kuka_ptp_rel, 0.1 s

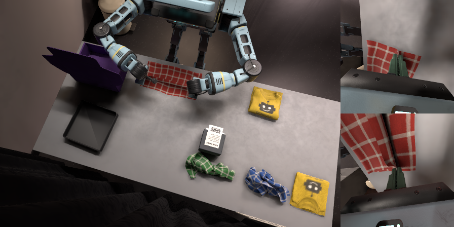R joints 125 31 -90 95 -77 103 -26, 488 -157 834, -28 -10 -96, 96 0 -28, 2. L joints 120 34 -83 95 105 -104 -26, 476 161 834, -36 0 -93, 93 1 -36, 2. Torso joints 293. Base. Camera 1040 232 2142, -28 -12 -95, -29 96 -4

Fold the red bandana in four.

R: PTP_REL {A1 -0.27, A2 -0.61, A3 -0.26, A4 -1.13, A5 -0.34, A6 0.03, A7 -0.53}
R: GRIP(5.7)
L: PTP_REL {A1 -0.33, A2 -0.33, A3 -0.14, A4 -1.12, A5 -0.20, A6 -0.07, A7 -0.79}
L: GRIP(5.4)
